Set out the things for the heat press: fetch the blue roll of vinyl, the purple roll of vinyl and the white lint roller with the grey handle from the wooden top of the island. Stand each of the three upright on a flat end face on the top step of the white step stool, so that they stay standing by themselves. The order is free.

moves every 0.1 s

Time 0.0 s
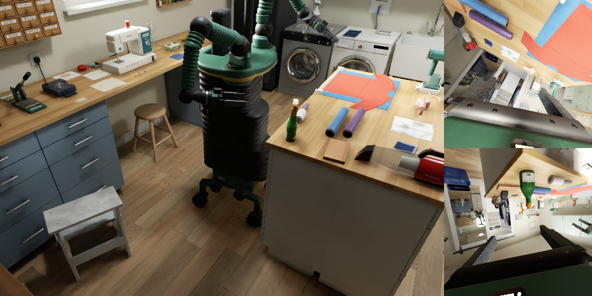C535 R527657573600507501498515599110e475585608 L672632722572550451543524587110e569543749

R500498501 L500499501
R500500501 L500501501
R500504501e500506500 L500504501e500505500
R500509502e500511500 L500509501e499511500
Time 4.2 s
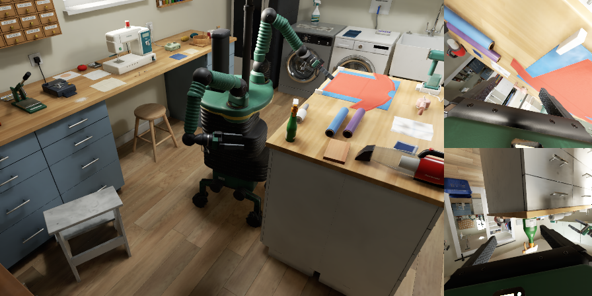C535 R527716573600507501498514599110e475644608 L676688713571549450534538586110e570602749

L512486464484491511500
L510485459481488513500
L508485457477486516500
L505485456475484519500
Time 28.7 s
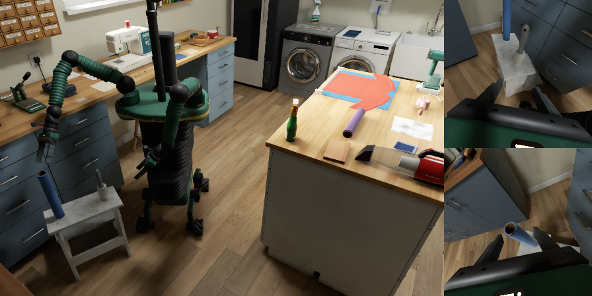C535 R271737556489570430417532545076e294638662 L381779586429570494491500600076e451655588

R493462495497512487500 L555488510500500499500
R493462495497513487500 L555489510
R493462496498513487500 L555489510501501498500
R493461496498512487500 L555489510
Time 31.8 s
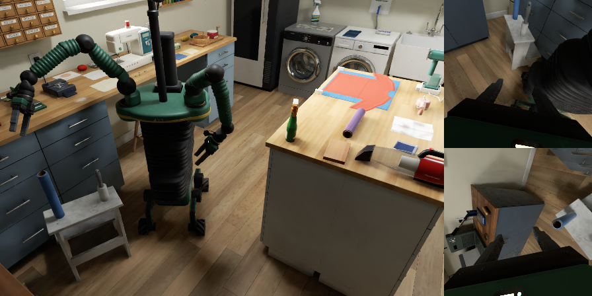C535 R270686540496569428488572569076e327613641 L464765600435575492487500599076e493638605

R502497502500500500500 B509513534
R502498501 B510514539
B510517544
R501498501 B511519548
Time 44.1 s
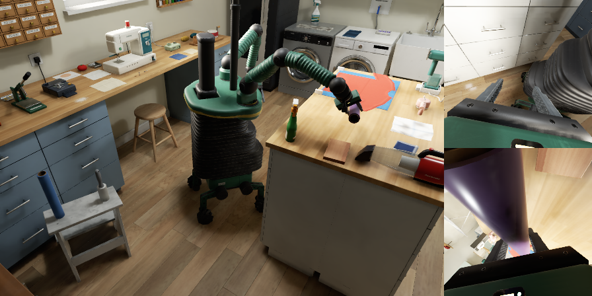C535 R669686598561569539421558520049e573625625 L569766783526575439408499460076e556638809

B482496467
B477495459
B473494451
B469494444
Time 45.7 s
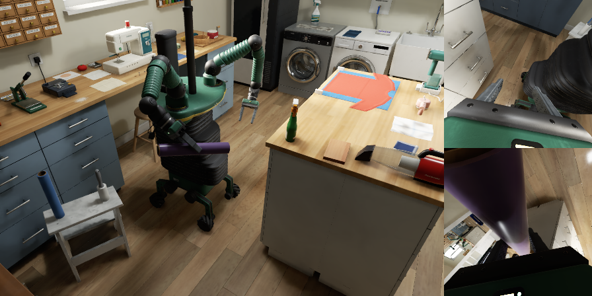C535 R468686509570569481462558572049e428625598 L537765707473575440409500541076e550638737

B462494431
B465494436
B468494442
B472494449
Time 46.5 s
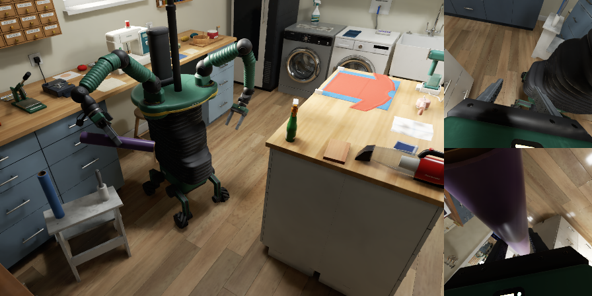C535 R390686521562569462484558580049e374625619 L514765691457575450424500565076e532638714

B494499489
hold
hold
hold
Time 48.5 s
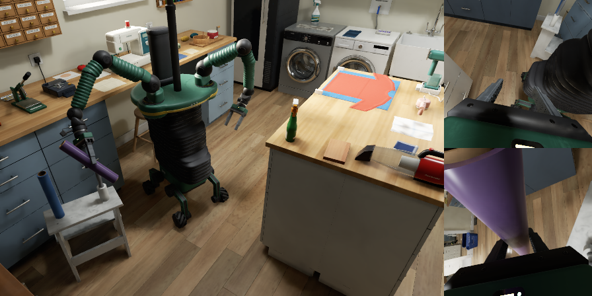C535 R340733541534571438423559525049e346631634 L513765691456575451425500566076e531638713

R464534518492492517500
R464534518493492518500
R464535517494492518500
R465535517494493518500
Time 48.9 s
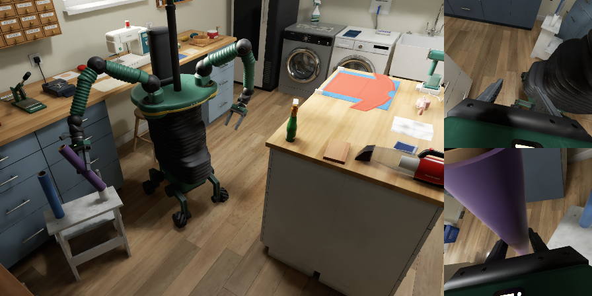C535 R325748548523571434409539510049e335641639 L513765691456575451425500566076e531638713

R464536518495493518500
R463537518496492519500
R464540518497492519500
R465541517497493518500
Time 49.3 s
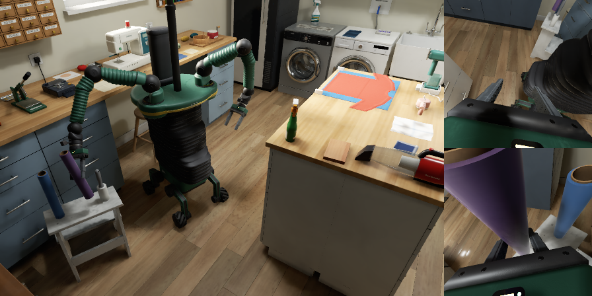C535 R309766554512572431401514497049e325655646 L513765691456575451425500566076e531638713

R471540514498494515500
R478538511498495512500
R488532507
R496525503500500503500
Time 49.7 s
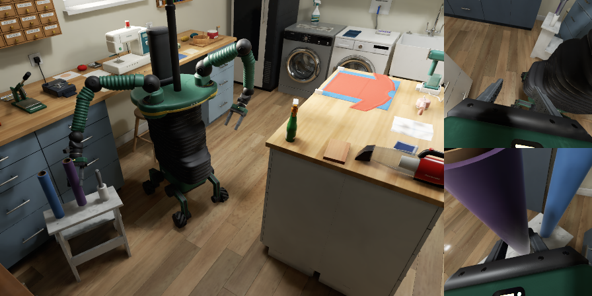C535 R301781558506571430400500491049e319672652 L513765691456575451425500566076e531638713

R500518501
R501513501500500500500
R500508501
R501505501
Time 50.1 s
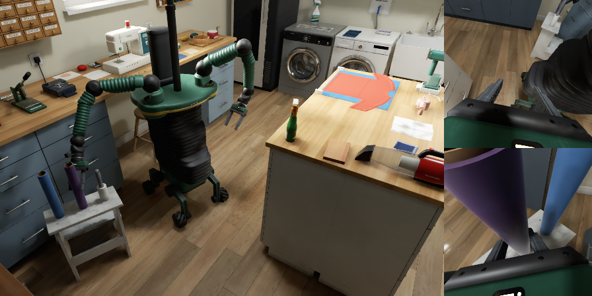C535 R301787558506572430400500491049e319678651 L513765691456575451425500566076e531638713

hold
R501501501
hold
hold
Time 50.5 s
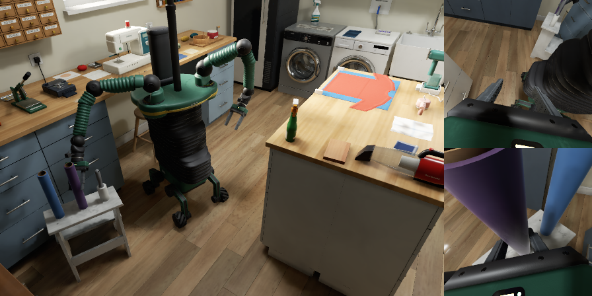C535 R301787558506572430400500491049e319679651 L513765691456575451425500566076e531638713

hold
R501502501500500500527
hold
hold
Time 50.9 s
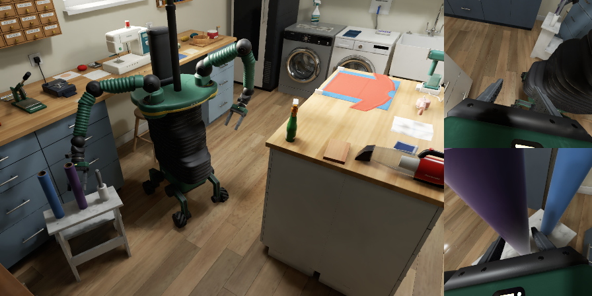C535 R301788558506572430400500491074e319679651 L513765691456575451425500566076e531638713

hold
hold
R500497501
R500490506
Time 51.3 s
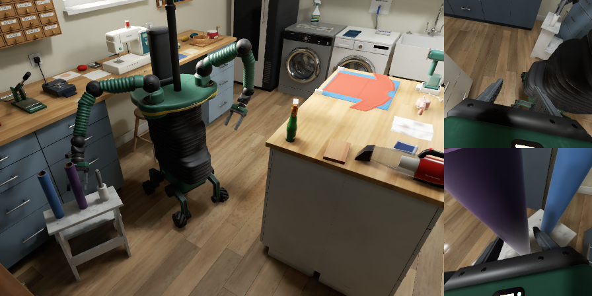C535 R301788558506572430400500491076e319679651 L513765691456575451425500566076e531638713

R499478516
R498467525
R498460530
R499457532
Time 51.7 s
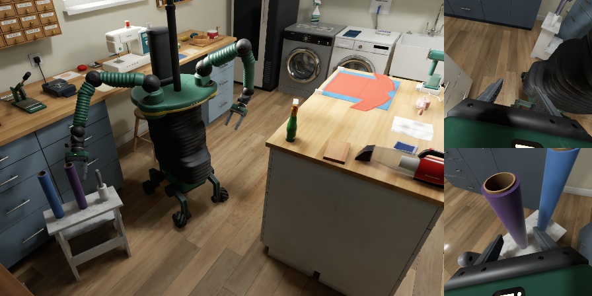C535 R300774568505572430400499492076e318668660 L513765691456575451425500566076e531638713

R499456531e509454519
R499455530e514451509
R498454529e519449503
R498456526e521454500
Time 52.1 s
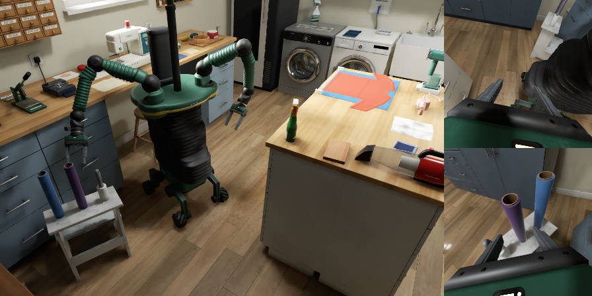C535 R299756581505572430400499492076e323648667 L513765691456575451425500566076e531638713

R499461523e521461499
R500472516e516473497
R500485508
hold
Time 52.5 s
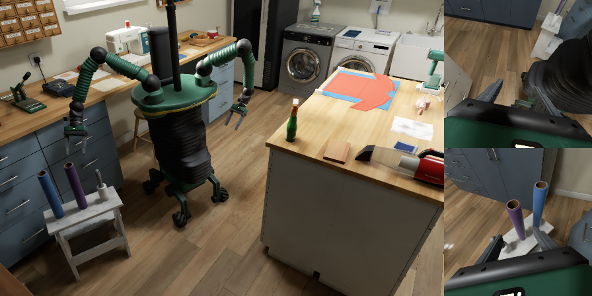C535 R299747586506572430400500492076e330636666 L513765691456575451425500566076e531638713

hold
hold
hold
hold
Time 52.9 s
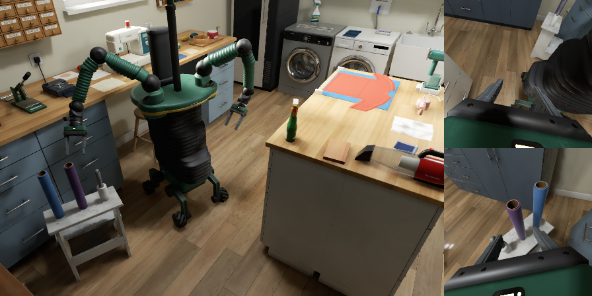C535 R299747586506572430400500491076e330636666 L513765691456575451425500566076e531638713

hold
hold
hold
hold
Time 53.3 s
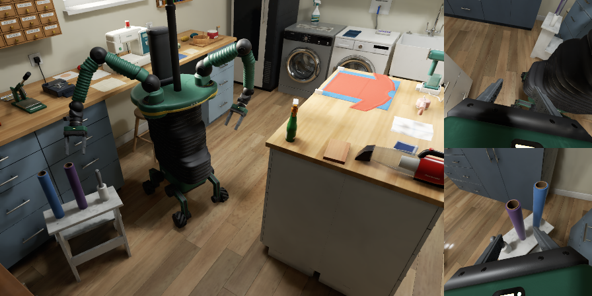C535 R299747586506572430400500491076e330636666 L513765691456575451425500566076e531638713

done
